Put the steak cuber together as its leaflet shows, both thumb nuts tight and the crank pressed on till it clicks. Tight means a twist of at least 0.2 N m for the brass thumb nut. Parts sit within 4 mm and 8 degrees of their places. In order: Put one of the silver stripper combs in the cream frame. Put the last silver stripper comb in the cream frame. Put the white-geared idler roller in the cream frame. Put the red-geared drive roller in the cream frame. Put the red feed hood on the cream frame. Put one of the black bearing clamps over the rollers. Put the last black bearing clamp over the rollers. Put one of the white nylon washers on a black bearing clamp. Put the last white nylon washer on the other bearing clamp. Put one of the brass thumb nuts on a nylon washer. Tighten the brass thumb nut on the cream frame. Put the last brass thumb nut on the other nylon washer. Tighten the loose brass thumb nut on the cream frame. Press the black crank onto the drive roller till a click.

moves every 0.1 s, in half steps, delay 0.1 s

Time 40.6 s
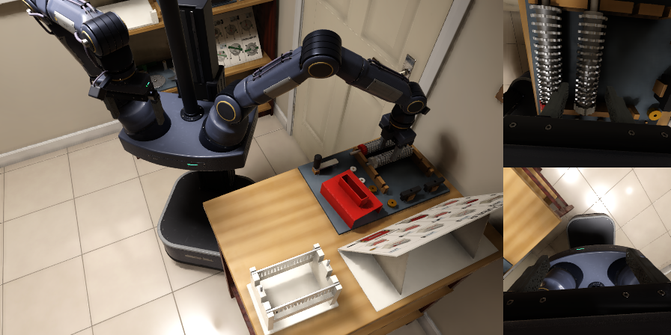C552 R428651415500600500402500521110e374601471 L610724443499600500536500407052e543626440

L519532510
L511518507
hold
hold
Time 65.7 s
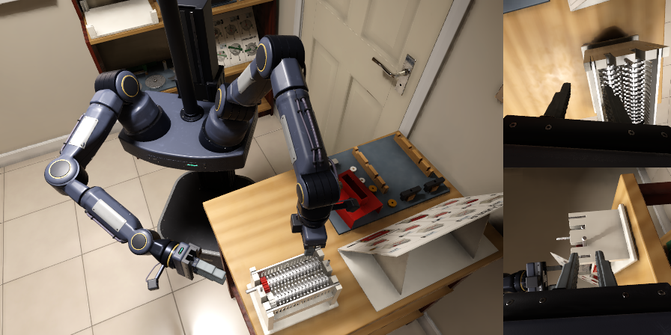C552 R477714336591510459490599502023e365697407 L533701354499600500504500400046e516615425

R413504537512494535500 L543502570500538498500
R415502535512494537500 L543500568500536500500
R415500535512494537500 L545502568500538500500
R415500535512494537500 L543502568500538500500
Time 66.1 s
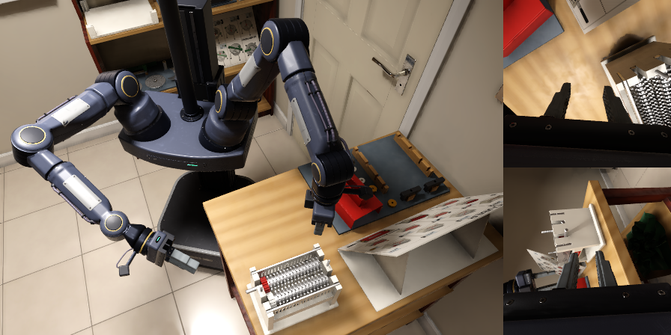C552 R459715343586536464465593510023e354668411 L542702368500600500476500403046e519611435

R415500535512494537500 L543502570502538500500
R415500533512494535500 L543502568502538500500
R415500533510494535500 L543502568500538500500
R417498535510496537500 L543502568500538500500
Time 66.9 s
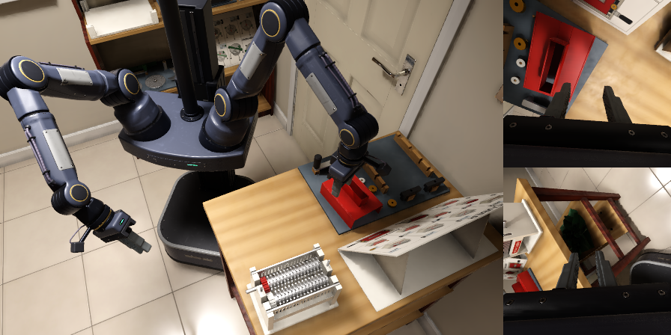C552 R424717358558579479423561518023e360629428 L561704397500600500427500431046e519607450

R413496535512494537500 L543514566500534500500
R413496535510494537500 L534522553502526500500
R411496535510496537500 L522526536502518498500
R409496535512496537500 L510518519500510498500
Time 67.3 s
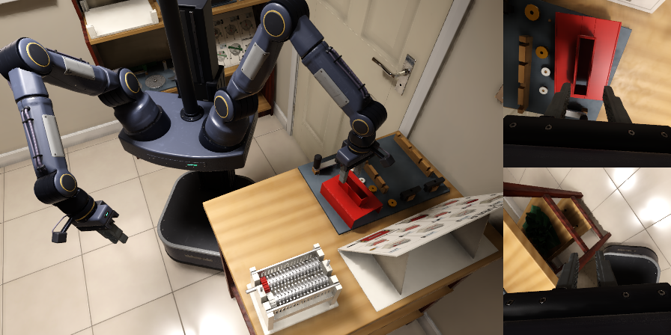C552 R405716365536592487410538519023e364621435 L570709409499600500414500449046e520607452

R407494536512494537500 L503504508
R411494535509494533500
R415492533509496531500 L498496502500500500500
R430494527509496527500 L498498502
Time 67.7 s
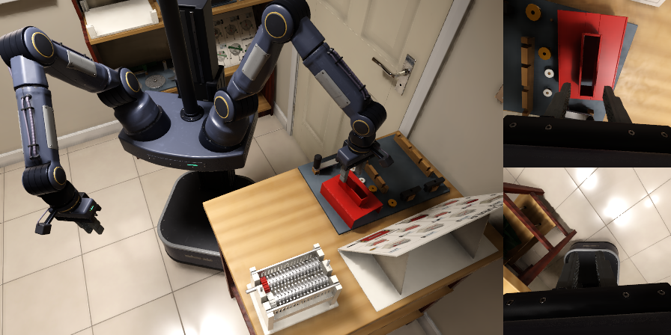C552 R386716372513599496403513518023e366616440 L570710410500600500412500452046e520607451

R446494522506496521500
R471496513503498512500
hold
hold
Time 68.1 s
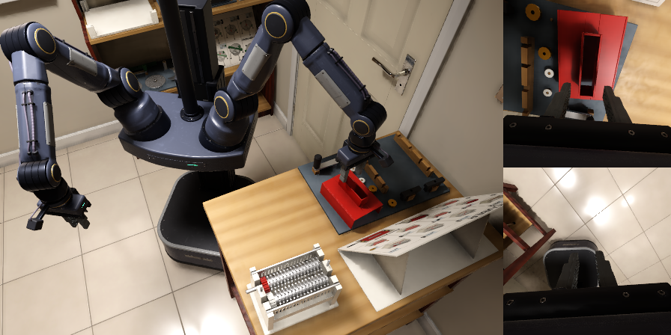C552 R377715376500600500401500517023e368614442 L570710410500600500412500452046e520607451

hold
hold
hold
R500500500
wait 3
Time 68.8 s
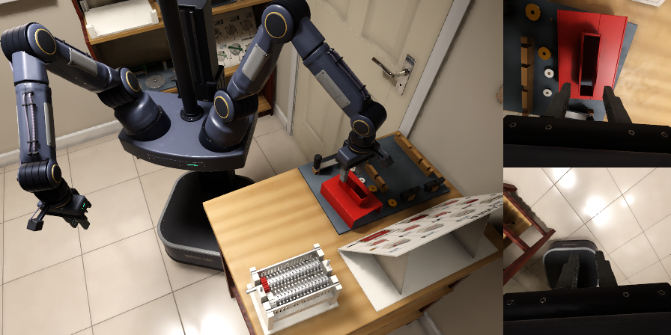C552 R377715376500600500401500517023e368614441 L570710410500600500412500452046e520607451

L498520502
L498540502
L500548502
L500542502
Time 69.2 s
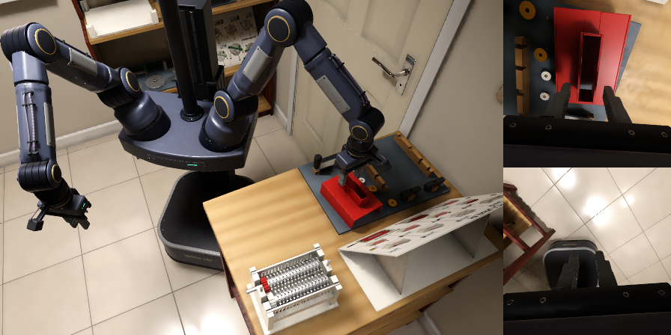C552 R377715376500600500401500517023e368614441 L570716410500600500412500452046e522608449

L500526502
hold
L498498502
hold
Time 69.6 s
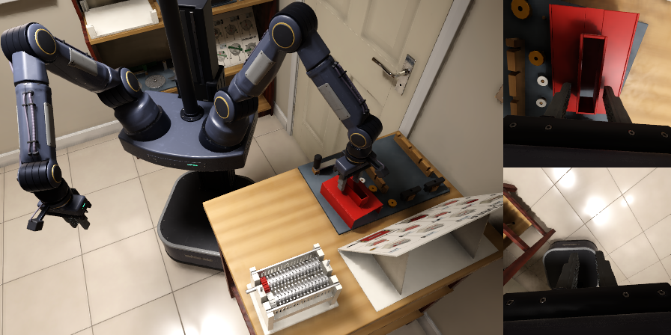C552 R377715376500600500401500517023e368614441 L571721410500600500412500452046e524610446

L498498502500500500460
L498498502500500500460
L498498502500500500460
hold
L498498502500500500461
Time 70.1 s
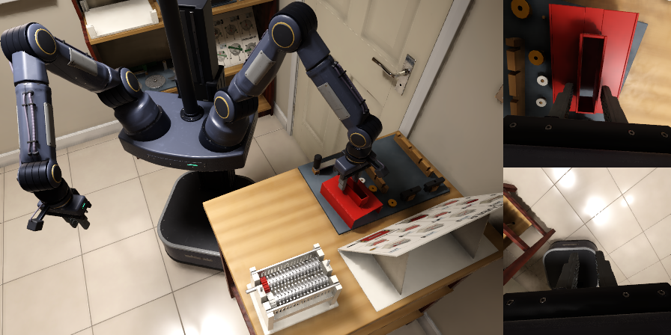C552 R377715376500600500401500517023e368614441 L570721410500600500412500452032e524610446

hold
hold
hold
L498470500
L493442495500496500500
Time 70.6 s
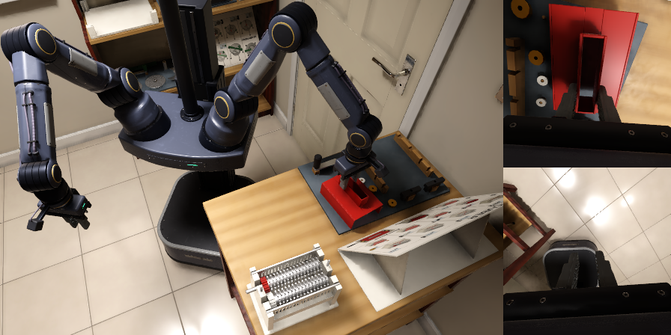C552 R377715376500600500401500517023e368614441 L570720410500600500412500452027e524610446

R498500504 L486418481500490500500
L474410466500482500500
L465414449500476500500
L457422438498470500500
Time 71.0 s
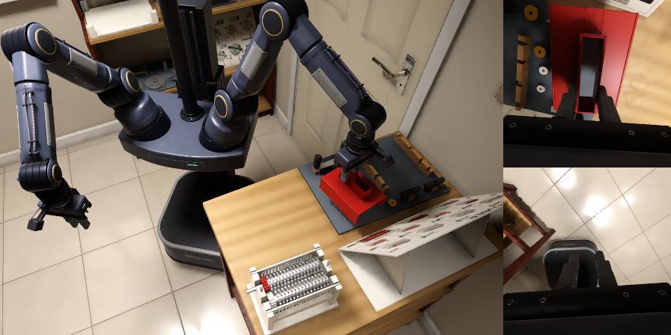C552 R377715376500600500401500517023e368614442 L567703404500600501418500443027e519606452

L455436436498468500500
L451442431498464500500
L451450431500464500500
L450454429500462500500
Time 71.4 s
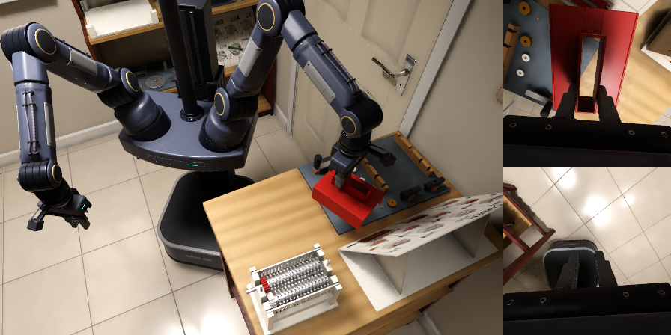C552 R377715376500600500401500517023e368614441 L557690390500600500434500425027e517605453

L453460432500464500500
L453464434498464500500
L453464434498464500500
L453464432498464500500
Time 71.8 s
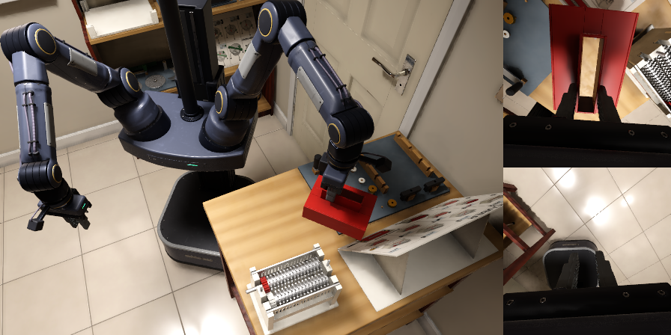C552 R377715376500600500401500517023e368614442 L547682375500600500457500410027e518607447

L453464432500462500500
L451464435500462500500e501518450
L451464433498464500500
L453466432498464500500
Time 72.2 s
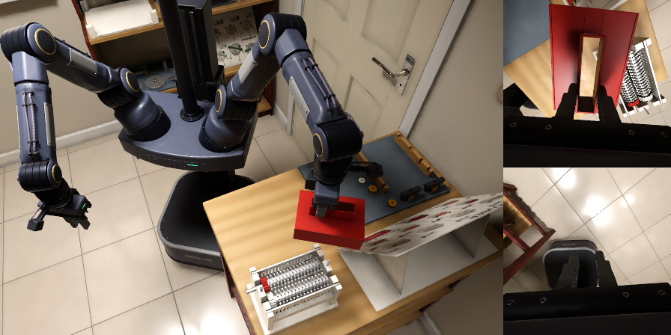C552 R377715376500600500401500517023e368614442 L537675360500600501483501401027e517610437

L453468432500464500500
L453470432500464500500
L451476431498464500500
L451488433498464500500
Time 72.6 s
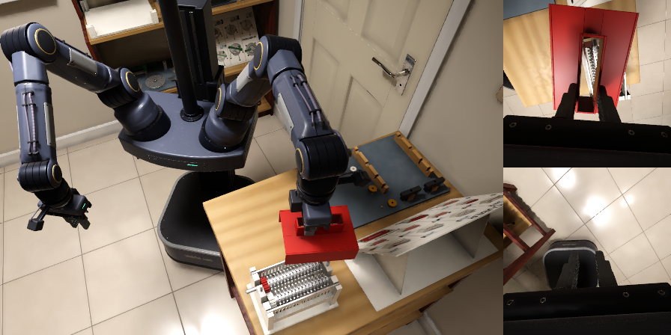C552 R377715376500600500401500517023e368614442 L527668345500600501510501400027e514615424

L451510433500466500500
L455536438500470500500
L472566463498482498500
L489580487498492498500
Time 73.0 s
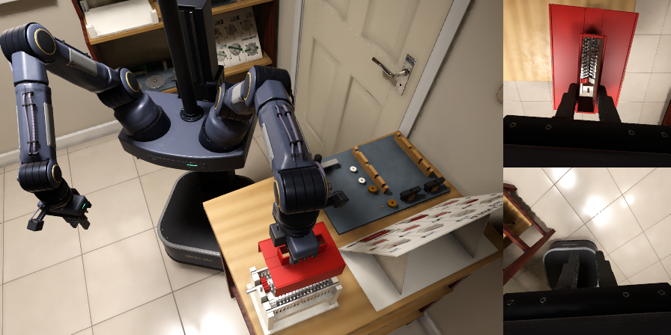C552 R377715376500600500401500517023e368614442 L517673331500600501533501406027e508624409

L500570502
L500552504
L498526504
L498508504
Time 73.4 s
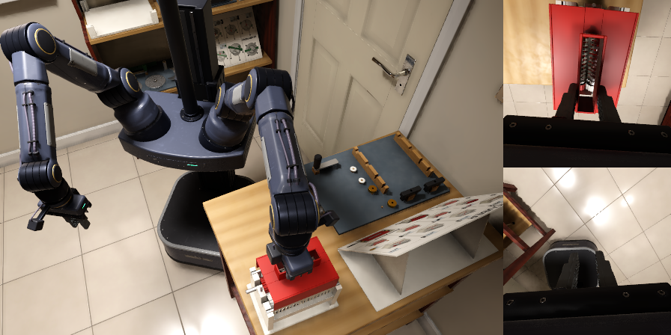C552 R377715376500600500401500517023e368614442 L517687330500600500534500406027e509625408

hold
L500496502
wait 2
L500502502
L500506502
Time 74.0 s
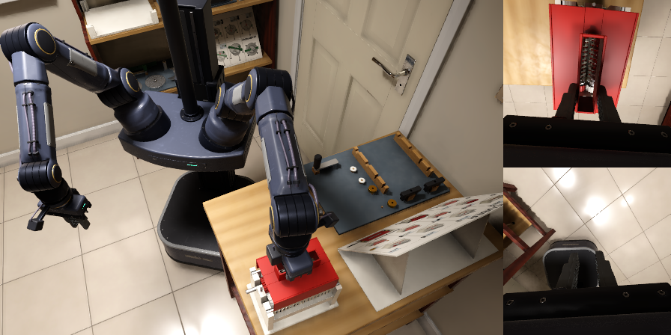C552 R377715376500600500401500517023e368614442 L517688330500600500534500406027e509625408

L500510504
L498510504
L498508502
L498508502
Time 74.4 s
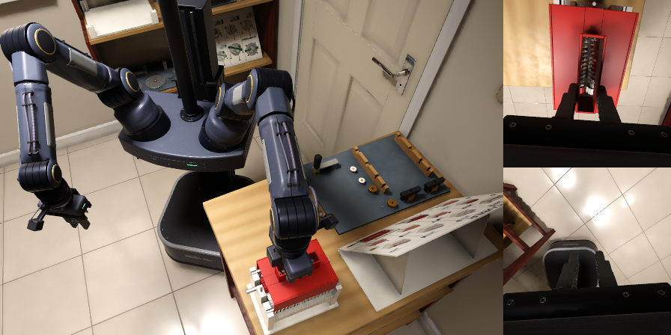C552 R377715376500600500401500517023e368614442 L517690330500600500534500406027e509625408

L500508502
L500508504
L498510504
L498510502
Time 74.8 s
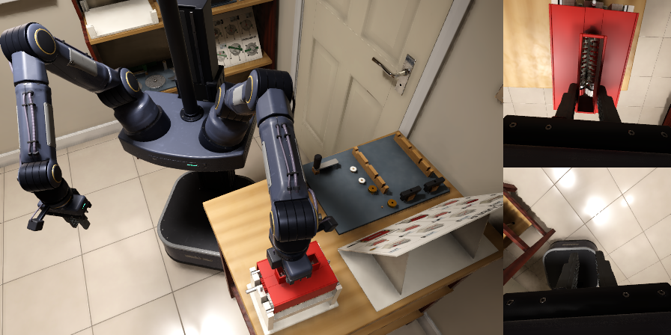C552 R377715376500600500401500517023e368614442 L517692330500600500534500406027e509625408

L498508502
L500508502
L500508502
L498510502
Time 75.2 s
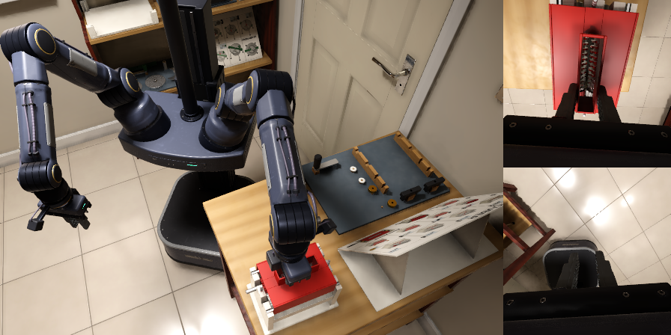C552 R377715376500600500401500517023e368614442 L517695330500600500534500406027e509626408

L498510502
L498508504
L498508504
L500508502
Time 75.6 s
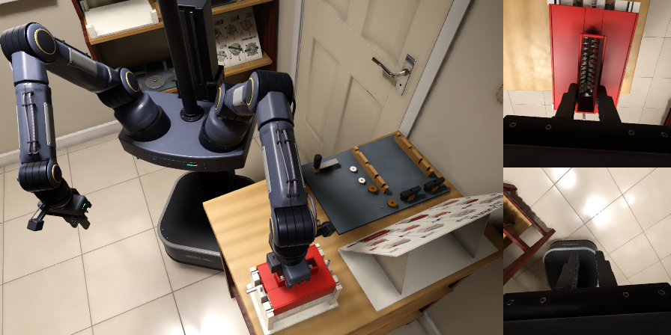C552 R377715376500600500401500517023e368614442 L517698330500600500534500406027e509626408

L500508502
L498508502
L498508502
L498508502
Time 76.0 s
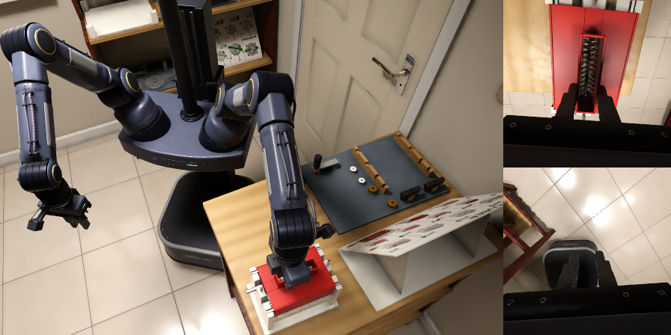C552 R377715376500600500401500517023e368614442 L517700330500600500534500406027e510626407

hold
hold
L500500502500500500513
hold
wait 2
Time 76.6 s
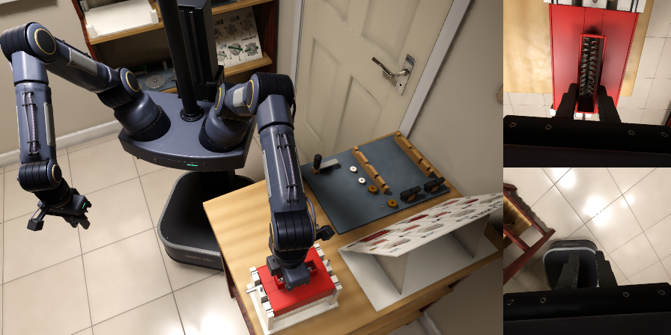C552 R377715376500600500401500517023e368614442 L517701330500600500534500406027e510627407

hold
hold
hold
hold
L498468504
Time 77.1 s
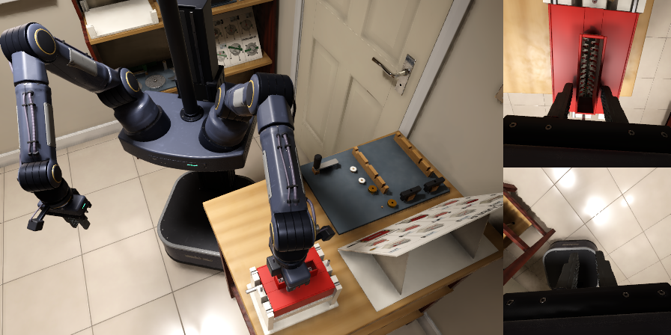C552 R377715376500600500401500517023e368614442 L517702330500600500534500406040e510627407

L503436508
R498498502 L522420520
L546424534500500498488
L569448549502500496500
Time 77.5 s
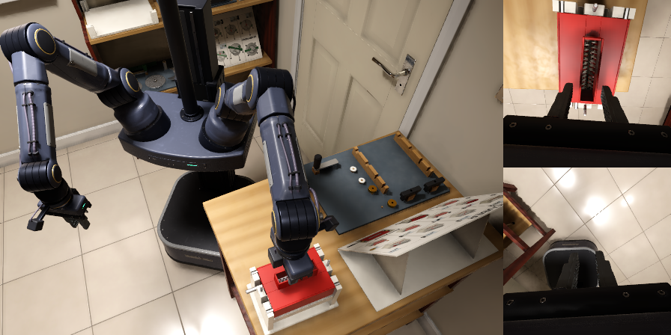C552 R377715376500600500401500517023e368614442 L519691332500600500534500406040e510624410

L585474562e535478543
L589500565502500496500e537482543
L591512565502498496500
L587522563502498496500
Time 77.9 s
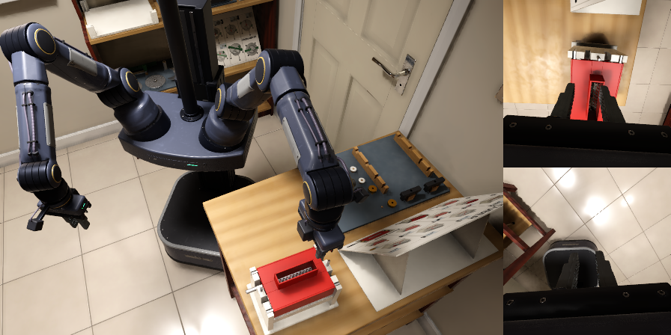C552 R377715376500600500401500517023e368614442 L536684343503600501534500406028e516619419

L589526565502500496500
L589528565502500496500
L587530563502500496500
L587530563502500496500
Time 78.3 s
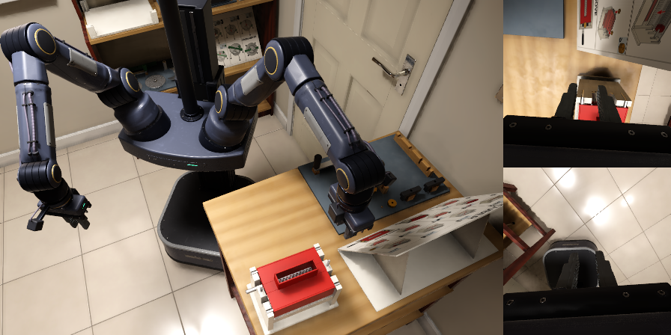C552 R377715376500600500401500517023e368614442 L553689355505600502535500406028e521617426

L589530563501500494500
L589530563501500494500
L587528563502500496500
L585528564502498496500
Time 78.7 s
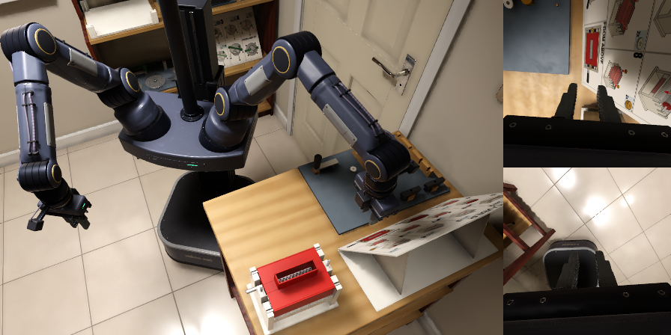C552 R377715376500600500401500517023e368614442 L575697370509600503535500406028e526618430

L587530563502498496500
L585530562502500496500
L589530565501500494500
L589528563
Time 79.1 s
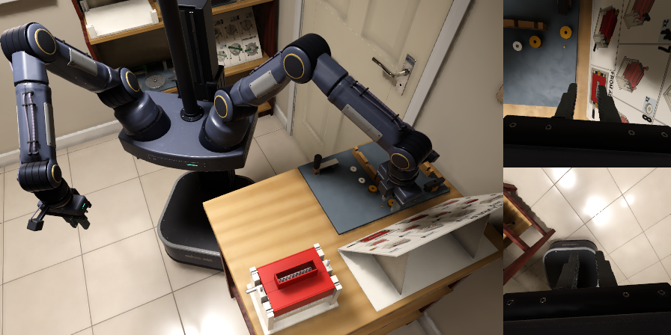C552 R377715376500600500401500517023e368614442 L593704383511599505535501406028e532621431

L587528563502500496500
L587530563501500494500
L587530563501500494500
L587530565502498496500
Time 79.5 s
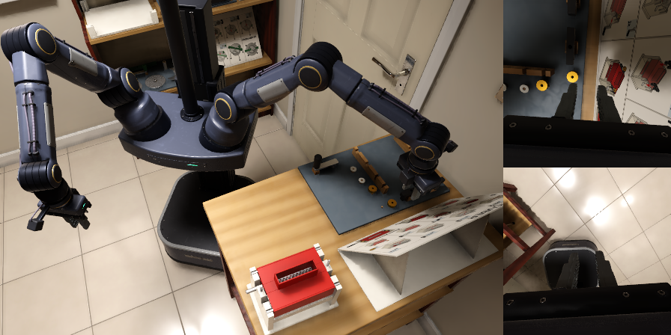C552 R377715376500600500401500517023e368614442 L612711396514599506535500406028e540628431

L587528561502498496500e554554515
L585528562501500494500
L580526558
L563522546500500496500
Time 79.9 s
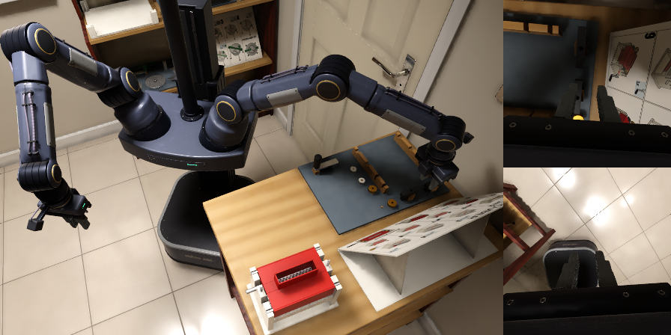C552 R377715376500600500401500517023e368614441 L632718409517598507536501407028e551639434

L544514536
L524506520
L507500507
hold
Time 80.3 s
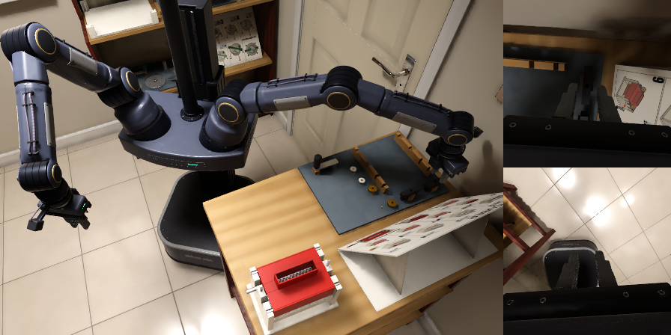C552 R377715376500600500401500517023e368614441 L642721416519598507536500407028e558649437

hold
hold
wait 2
L498498500
hold
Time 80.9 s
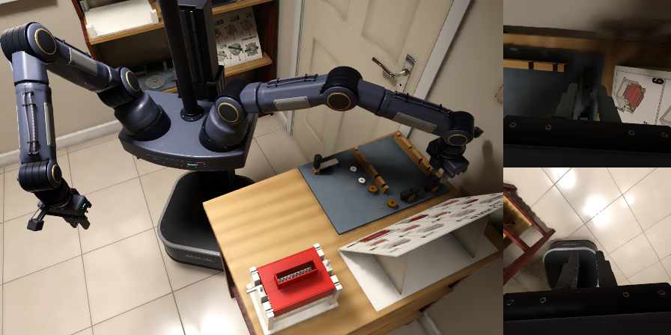C552 R377715376500600500401500517023e368614441 L642721416519598507536500407028e558649437

hold
hold
L498514502
L498528502
L498534502
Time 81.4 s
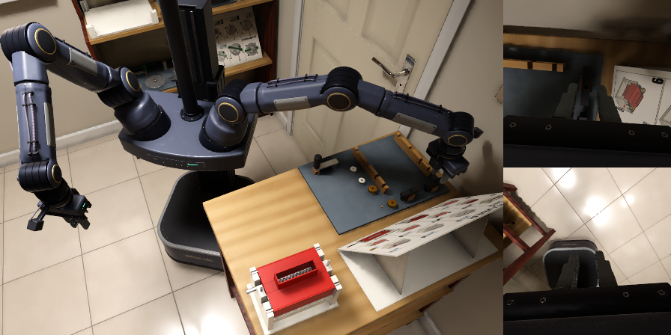C552 R377715376500600500401500517023e368614441 L642722416519598507536500407028e558649436

L498528504502500498500
L498516504
L498504502
L498498502
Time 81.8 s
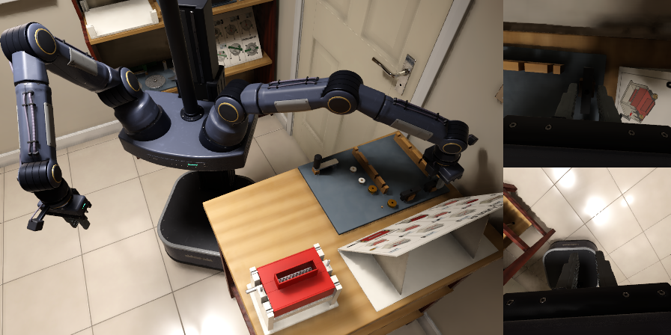C552 R377715376500600500401500517023e368614441 L642729416519598508536500407028e559651436

hold
L498496502498500500472
hold
L498498502500500500500
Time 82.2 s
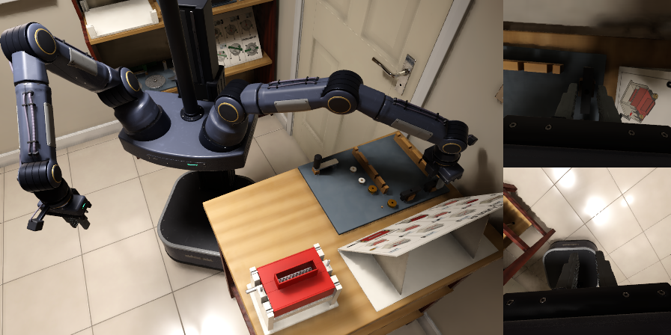C552 R377715376500600500401500517023e368614441 L642729416519598507536500407028e559651436

hold
hold
hold
hold
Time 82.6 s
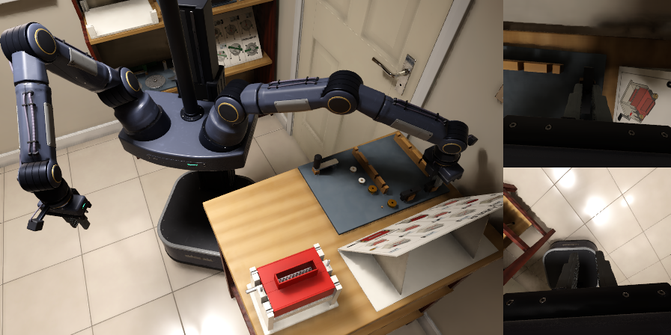C552 R377715376500600500401500517023e368614441 L642729416519598508536500407013e559651436

hold
L498470502
L498438502
L487414493500504500500
L472408481500512500500
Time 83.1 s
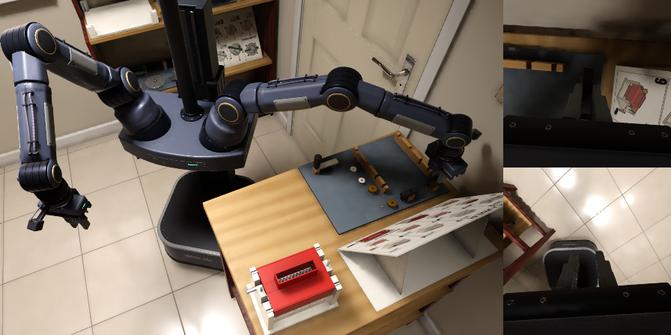C552 R377715376500600500401500517023e368614441 L642721416519598508536500407013e558649436

L450418465500520500500
L433434451500528500500
L424452441500534500500
L419460440500536502500
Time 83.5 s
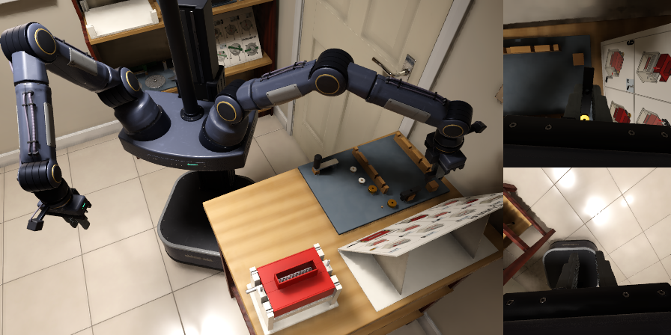C552 R377715376500600500401500517023e368614441 L631705407521598504519500402013e549635436

L419468440500536502500
L419472440500536500500
L422474442500536500500
L422472442500538500500
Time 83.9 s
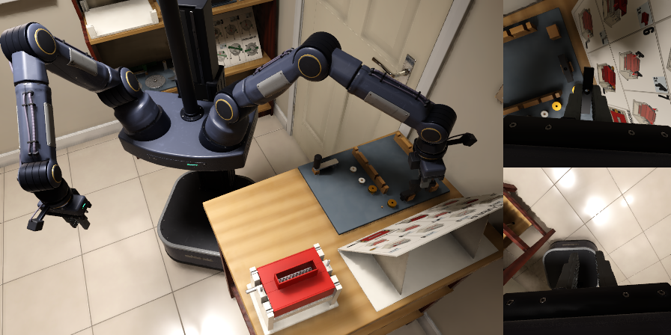C552 R377715376500600500401500517023e368614441 L614699394521598499493500400013e539623436

L422474442500538502500
L424474443500536502500
L424476443498536500500
L422474444498538500500
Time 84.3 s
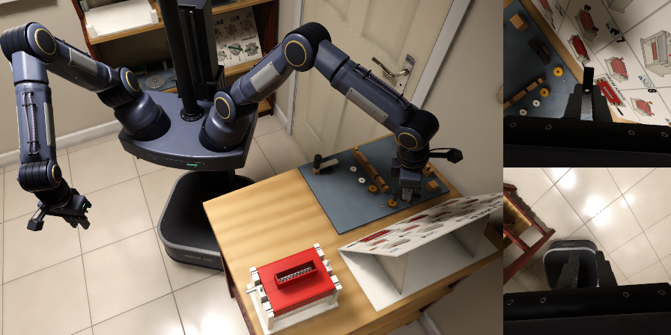C552 R377715376500600500401500517023e368614441 L598694381520598493466501406013e532617437

L422474442500538500500
L422472442500538500500
L422476444500536502500
L422474442500536502500
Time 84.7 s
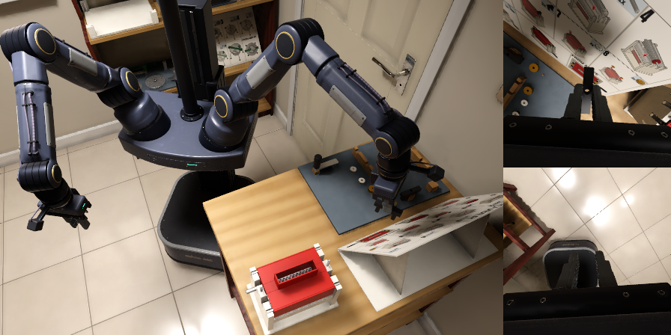C552 R377715376500600500401500517023e368614441 L581689368517598488441500419013e527614438

L419472440500536500500e495502490
L420474442498536500500
L417476440498538500500
L417478440500538500500
